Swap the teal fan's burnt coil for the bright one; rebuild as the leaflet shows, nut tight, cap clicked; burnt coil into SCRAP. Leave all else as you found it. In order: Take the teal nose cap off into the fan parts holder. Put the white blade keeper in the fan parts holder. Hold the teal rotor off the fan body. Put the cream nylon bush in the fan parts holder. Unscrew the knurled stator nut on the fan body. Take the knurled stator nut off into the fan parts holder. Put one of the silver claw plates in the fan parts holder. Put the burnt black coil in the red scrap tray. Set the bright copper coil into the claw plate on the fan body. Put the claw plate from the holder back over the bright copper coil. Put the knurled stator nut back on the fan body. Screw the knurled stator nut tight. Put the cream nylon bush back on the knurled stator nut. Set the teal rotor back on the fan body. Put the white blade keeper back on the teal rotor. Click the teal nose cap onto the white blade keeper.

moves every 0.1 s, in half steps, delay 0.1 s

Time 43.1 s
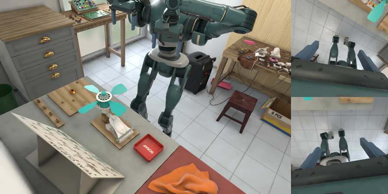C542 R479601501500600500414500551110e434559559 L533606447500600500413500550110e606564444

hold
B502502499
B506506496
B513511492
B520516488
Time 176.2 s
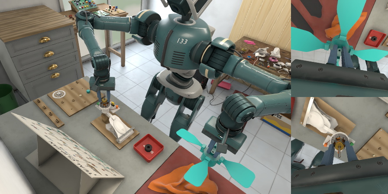C542 R461664423500600500400500496031e433593490 L567638335500600500426500567013e634595364

hold
hold
hold
hold
R500500500500524500500
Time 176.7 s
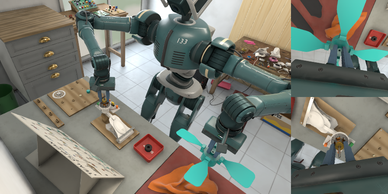C542 R461664423500600500400500496024e433593490 L567638335500600500426500567013e634595364

R500500500500566500500
R500500500500596500500e501492498
R500500500501606498500
R500500500501608498500
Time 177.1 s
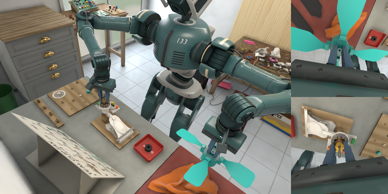C542 R461664423500600500411500546024e433592490 L567638335500600500426500567013e634595364

R500500500501608498500
R500500500500606500500e503490497
R500500500500608500500
R500500500500608500500
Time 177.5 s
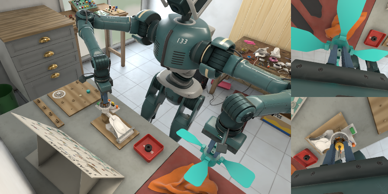C542 R461664423500600500472500596024e434591490 L567638335500600500426500567013e634595364

R500500500501608498500
R500500500501608498500
R500500500501606498500e501492498
R500500500500606500500
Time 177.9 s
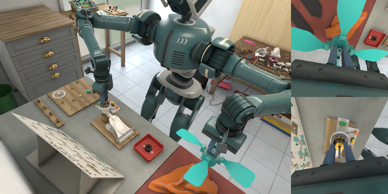C542 R461664423500600500550500587024e434591490 L567638335500600500426500567013e634595364

R500500500501608498500
R500500500501608498500
R500500500501608498500e503492497
R500500500501606498500
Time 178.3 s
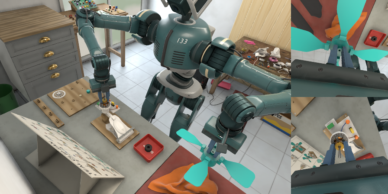C542 R461664423500600500594500534024e434590490 L567638335500600500426500567013e634595364

R500500500501608498500
R500500500501608498500
R500500500501608498500
R500500500501608498500e503490497
